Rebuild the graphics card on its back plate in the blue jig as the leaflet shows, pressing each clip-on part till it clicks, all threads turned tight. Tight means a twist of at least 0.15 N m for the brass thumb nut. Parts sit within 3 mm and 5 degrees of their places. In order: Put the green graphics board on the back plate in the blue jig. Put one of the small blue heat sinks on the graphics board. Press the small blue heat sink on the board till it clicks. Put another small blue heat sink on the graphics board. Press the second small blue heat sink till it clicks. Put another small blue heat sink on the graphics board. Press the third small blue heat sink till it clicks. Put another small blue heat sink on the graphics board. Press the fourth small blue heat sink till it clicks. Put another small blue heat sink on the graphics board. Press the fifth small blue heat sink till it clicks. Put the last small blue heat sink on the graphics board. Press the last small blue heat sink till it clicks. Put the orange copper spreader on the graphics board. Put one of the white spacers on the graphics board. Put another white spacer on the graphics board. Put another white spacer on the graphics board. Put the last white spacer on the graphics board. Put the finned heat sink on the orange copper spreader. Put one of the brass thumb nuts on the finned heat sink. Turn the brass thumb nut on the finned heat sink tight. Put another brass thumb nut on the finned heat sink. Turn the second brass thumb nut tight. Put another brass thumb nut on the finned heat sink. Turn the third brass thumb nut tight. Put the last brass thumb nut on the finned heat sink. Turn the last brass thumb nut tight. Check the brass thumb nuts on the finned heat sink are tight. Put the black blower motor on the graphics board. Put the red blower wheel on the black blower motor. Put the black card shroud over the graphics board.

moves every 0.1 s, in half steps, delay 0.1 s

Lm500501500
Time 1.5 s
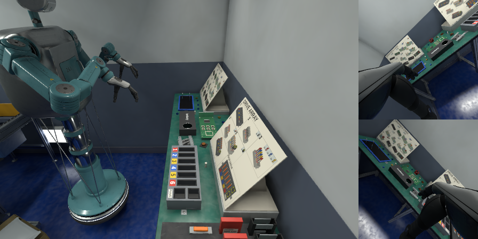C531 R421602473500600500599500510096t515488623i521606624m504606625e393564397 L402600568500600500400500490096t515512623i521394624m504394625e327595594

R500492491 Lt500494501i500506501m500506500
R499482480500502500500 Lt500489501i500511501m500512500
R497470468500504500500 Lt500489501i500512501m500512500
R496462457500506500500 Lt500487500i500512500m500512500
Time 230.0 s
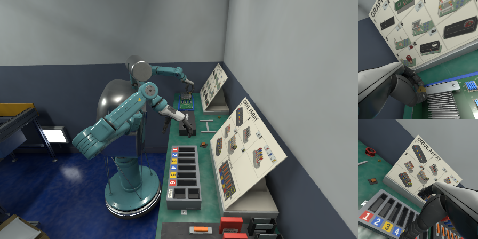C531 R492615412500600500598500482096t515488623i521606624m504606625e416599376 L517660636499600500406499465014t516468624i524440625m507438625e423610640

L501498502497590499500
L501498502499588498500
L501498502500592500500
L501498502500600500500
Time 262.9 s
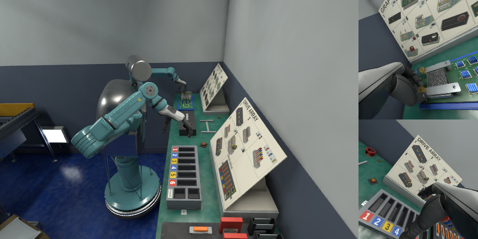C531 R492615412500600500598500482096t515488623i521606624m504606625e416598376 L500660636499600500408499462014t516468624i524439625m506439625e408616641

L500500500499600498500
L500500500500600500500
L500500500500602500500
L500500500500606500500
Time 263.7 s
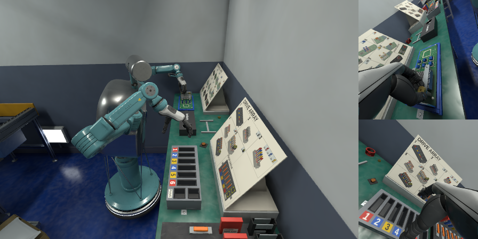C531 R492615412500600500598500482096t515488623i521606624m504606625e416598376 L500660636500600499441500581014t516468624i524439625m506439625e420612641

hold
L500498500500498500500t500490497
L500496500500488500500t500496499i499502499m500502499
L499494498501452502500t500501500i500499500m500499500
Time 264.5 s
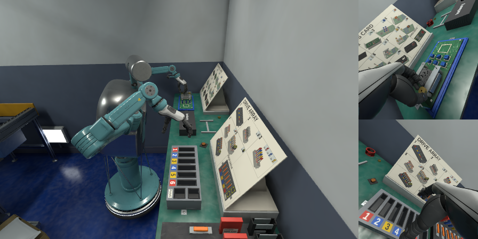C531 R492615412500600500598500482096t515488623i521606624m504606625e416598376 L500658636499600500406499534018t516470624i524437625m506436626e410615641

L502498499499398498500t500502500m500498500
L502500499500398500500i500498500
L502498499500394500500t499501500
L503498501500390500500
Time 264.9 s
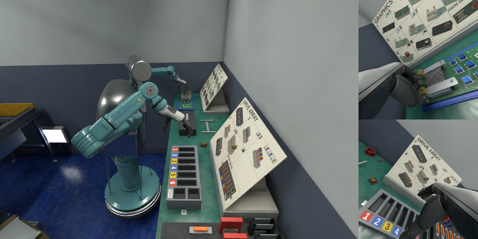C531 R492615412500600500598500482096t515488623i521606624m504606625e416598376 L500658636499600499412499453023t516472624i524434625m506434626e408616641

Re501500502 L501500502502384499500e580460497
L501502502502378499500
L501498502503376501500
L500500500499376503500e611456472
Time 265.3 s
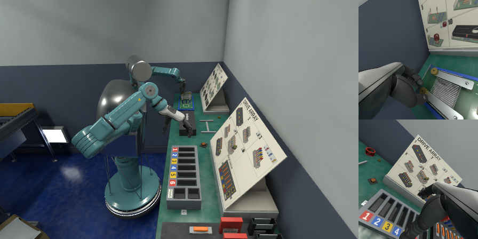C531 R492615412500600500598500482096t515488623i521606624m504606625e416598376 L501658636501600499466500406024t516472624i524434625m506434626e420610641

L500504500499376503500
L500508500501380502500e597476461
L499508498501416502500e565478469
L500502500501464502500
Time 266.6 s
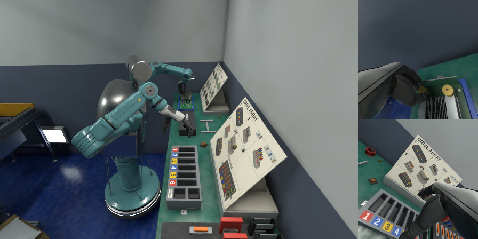C531 R492615412500600500598500482096t515488623i521606624m504606625e416599376 L501659636501600500555500416017t515470625i524438626m506438626e445602632

L500502500500532500500t500494498i499503499m500503498
L500502500500572500500t501489496i499504498m500505497
L500502500500604500500t500488497i499505499
L498500501500618500500t500488497i499505499m500506498e402526537
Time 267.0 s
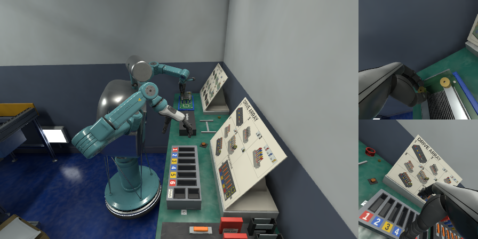C531 R492615412500600500598500482096t515488623i521606624m504606625e416599376 L501660636500600500522500403015t516469624i524439625m506439625e440603635

L498500501500620500500t500488497
L500500500499620498500i499505498
L500500500499620498500t499488496
L500500500500616500500
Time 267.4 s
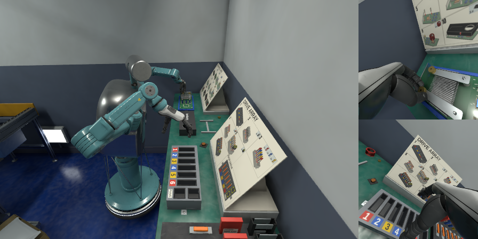C531 R492615412500600500598500482096t515488623i521606624m504606625e416598376 L501660636500600499441499419014t517468624i524439625m506439625e419610641

L498500501500610500500
L498500501497606499500
L498500501497602499500
L500500500499600498500
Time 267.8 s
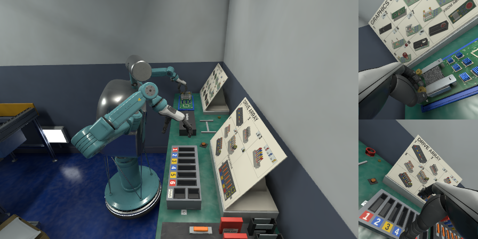C531 R492615412500600500598500482096t515488623i521606624m504606625e416598376 L500660636499600499401499485014t516468624i524439625m506438625e405618641

L500500500501600497500
L500500500500604500500
L500500500500610500500
L500500500500600500500e580470497
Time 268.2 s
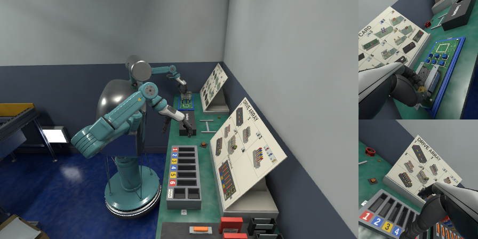C531 R492615412500600500598500482096t515488623i521606624m504606625e416598376 L500660636499600500416499555014t516468624i524439625m506438625e410615642

L502498499499560498500
L502498499500522500500
hold
hold
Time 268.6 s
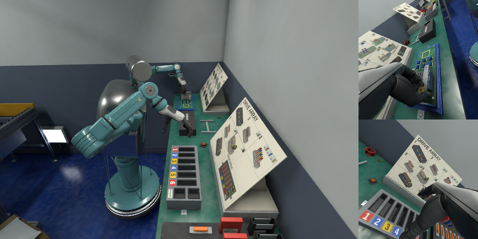C531 R492615412500600500598500482096t515488623i521606624m504606625e416598376 L500660636500600499442500581014t516468624i524439625m506439625e421612641

L499498498500498500500t498490497i499505499m500505498
L499496498500490500500t499495499i500502499m500502499
L500494500500452500500t501500500i500499500m500499500
L500494500503414501500t501501500
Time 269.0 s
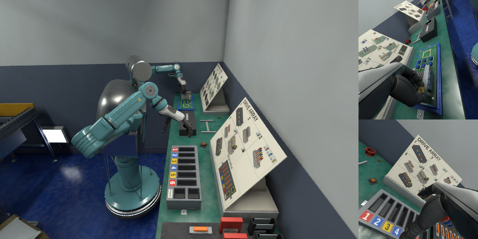C531 R492615412500600500598500482096t515488623i521606624m504606625e416598376 L500659636499600500437500577016t516469624i524439625m507438625e420612641

L500492500502396499500t501501500i500498500m500499500
L499494498499396498500t500502500i500498500m500498500
L500494500499396498500i500498500
L500498500499396498500i500498500
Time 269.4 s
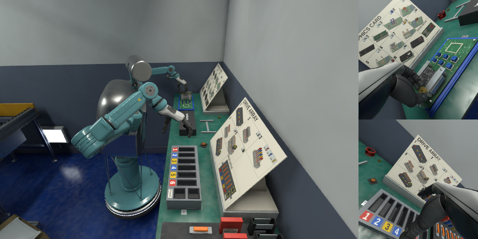C531 R492615412500600500598500482096t515488623i521606624m504606625e416598376 L500658636499600500401499516019t516470624i524437625m507436625e407617641

L502500499500396500500t499501500i500498500m500498500
L502500499500394500500t499501500
L503498501500390500500t499501500
Re498500501 L501500502500384500500e580456497
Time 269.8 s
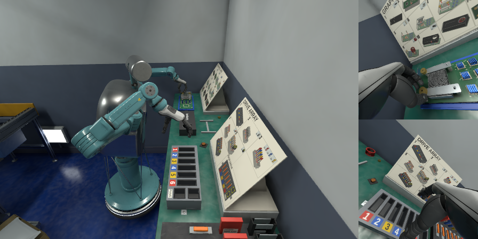C531 R492615412500600500598500482096t515488623i521606624m504606625e416598376 L500658636500600499417499444023t516471624i524434625m507434626e408617641

L501500502500380500500
L500498504503376501500t500501500
L500502500501376502500e613456471
L500504500501376502500
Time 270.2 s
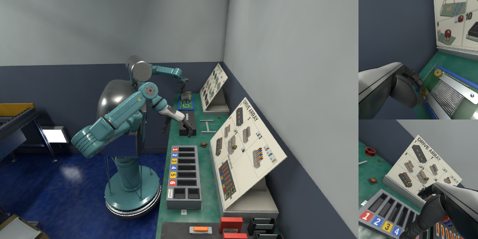C531 R492615412500600500598500482096t515488623i521606624m504606625e416598376 L501658636501600499488499401024t515472624i524434625m507433626e426608640

L500508500502380504500e597480461
L500508500502416504500e568488470
L500504500501462502500e530490484
Li500499501
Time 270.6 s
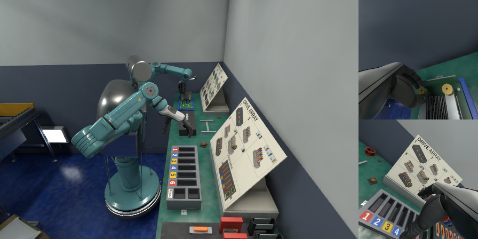C531 R492615412500600500598500482096t515488623i521606624m504606625e415598376 L501659636500600501554500416024t515473624i524435625m507433626e444603633

hold
Li500498501
Lt500497500i500503500m500505500
L500504500t500496501i500506500
L500504500500504500500m500506500
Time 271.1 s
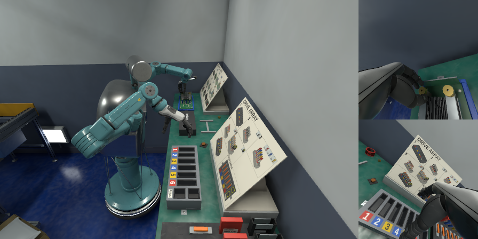C531 R492615412500600500598500482096t515488623i521606624m504606625e415598376 L501659636500600500556500417023t515472624i524435626m507434626e445602632

L500502500500510500500t500501500i500506500m500506500
L500500500500532500500t500496499i500502499m500502499
L500502500500572500500t500491497i499503498m500503498
L502500499498604501500t500489497i499503498
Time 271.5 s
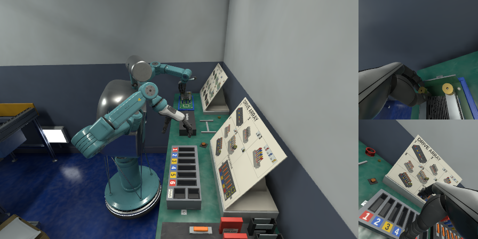C531 R492615412500600500598500482096t515488623i521606624m504606625e416598376 L501659636500600500541500409016t516471625i524440626m507440626e440603635

L500500500498618501500i499504498e402526537
L500500500499620498500t500490497i499505498m499504498
L499500498499620498500t501488497i499506499m499505498
L499500498500618500500
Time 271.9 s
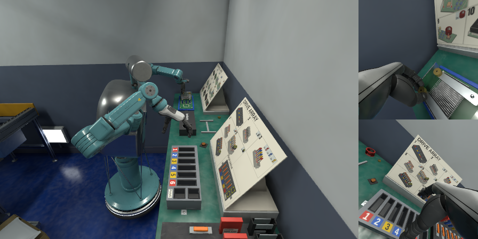C531 R492615412500600500598500482096t515488623i521606624m504606625e415598376 L501660636500600500459500409015t516469624i524439625m506439625e419611641

L500500500500616500500t500489497i499506498
L498500501499612498500t500490497i499507498
L498500501499606498500
L498500501499602498500
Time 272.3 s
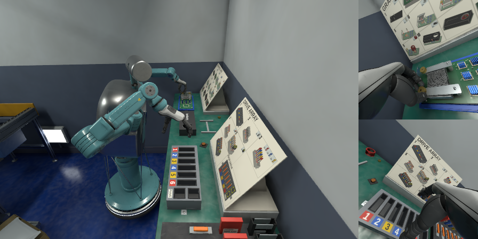C531 R492615412500600500598500482096t515488623i521606624m504606625e415598376 L500660636500600500405500467014t516468624i524439626m506439625e405618641

L500500500498600501500
L500500500500600500500
L498500501500602500500
L498500501500606500500e571470502
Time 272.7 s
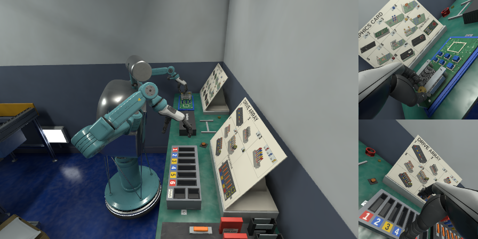C531 R492615412500600500598500482096t515488623i521606624m504606625e415598376 L500660636499600499404499529014t515468624i524439626m506439625e407617641

L500498500500600500500
L502498499499564498500
hold
hold
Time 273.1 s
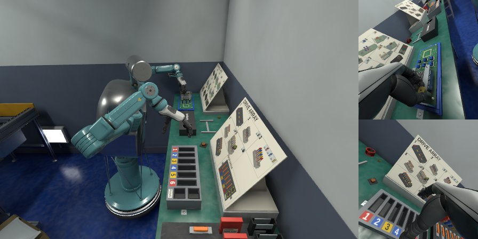C531 R492615412500600500598500482096t515488623i521606624m504606625e415598376 L500660636499600499441500580014t516469624i524439626m506440625e421612641

hold
Lm500504498
L500498500502498499500t500495499i499503499m500502499
L500496500502490499500t500501500i500499500m500499500
L498494501501452502500
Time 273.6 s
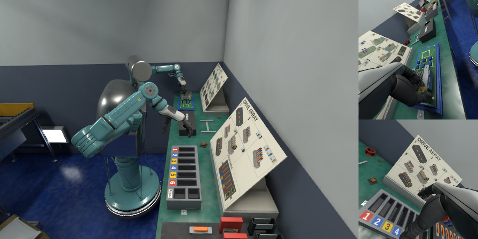C531 R492615412500600500598500482096t515488623i521606624m504606625e415598376 L500660636500600500441500581015t515469624i524439626m506439625e420612641

L498492501501414502500t500501500i500498500m500498500
L499492498500396500500t500502500i500498500m500498500
L499494498499396498500t500503500i500497500m500497500
L502496499499398498500t500502500
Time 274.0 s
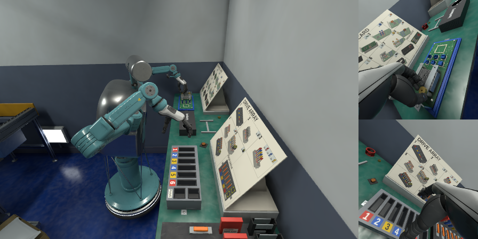C531 R492615412500600500598500482096t515488623i521606624m504606625e415598376 L500658636499600500409499542019t515470624i524437626m506437625e410616641

L502498499499398498500i500497500
L502500499500396500500
L500500500500392500500
Re498500501 L501500502502390499500e555472501
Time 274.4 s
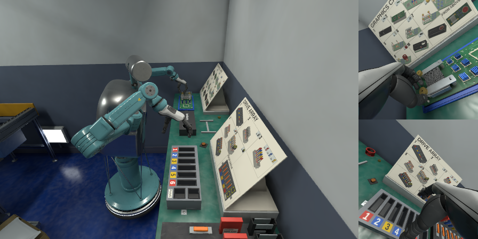C531 R492615412500600500598500482096t515488623i521606624m504606625e415598376 L500658636499600499408499462024t515472624i524434626m506434625e408617641

L503500501502384499500m501499500
L502496504502378499500
L501500502501376502500e612450481
Re505506497 L500502500501376502500
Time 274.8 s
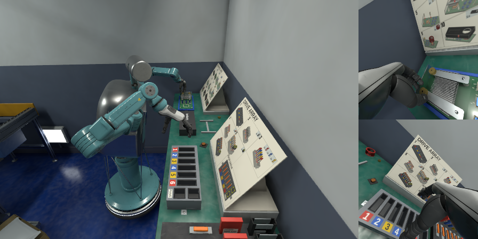C531 R492615412500600500598500482096t515488623i521606624m504606625e415598376 L501658636501600499456500410024t515472624i524433626m506434625e420610641

L500504500501376502500
L500510500499380503500e597476461
L499508498499416503500e567478468
L498502501501462502500i500499500e526484484
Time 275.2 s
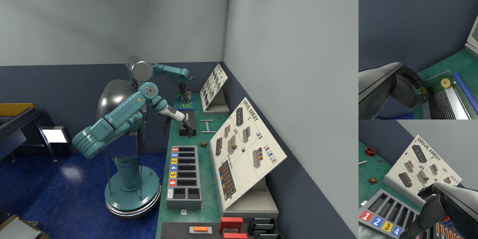C531 R492615412500600500598500482096t515488623i521606624m504606625e416599376 L501659636501600500541499409024t515472624i524435626m507433625e442604634

L498500501
hold
Li500498500
hold
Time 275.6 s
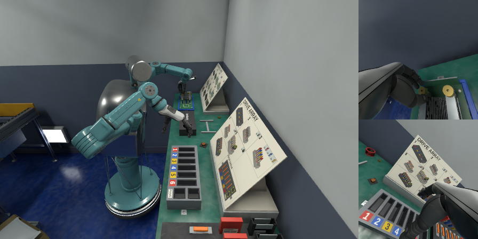C531 R492615412500600500598500482096t515488623i521606624m504606625e416599376 L501659636501600500556500417024t515472624i524435625m507433625e445602632

Lt500499500i500501500m500502500
L500502500t500495500i500504500m500505500
L500504500m500505500
L500504500500506500500i500505500m500506500
L500502500500516500500t500501500i500504500m500501500
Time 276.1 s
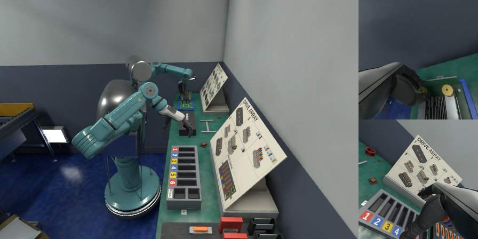C531 R492615412500600500598500482096t515488623i521606624m504606625e416599376 L501659636501600500555500417017t515470624i524438625m507437626e445602632

L500502500500552500500t500499499i500501500m500502499
L500502500500592500500t500493498i500502499m499503498
L500500500500614500500t501487497i499503499m499506498
L500498500500618500500t501486496i499505498m499506497e397532535
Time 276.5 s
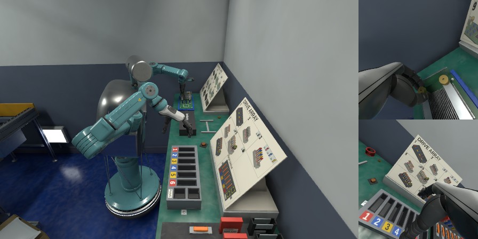C531 R492615412500600500598500482096t515488623i521606624m504606625e416599376 L501660636500600500512500401016t516469624i524439625m506439625e438603636

L500500500500620500500t500487496
L500500500499620498500i499506498m500506498
L498498501499618498500
L498498501499614498500
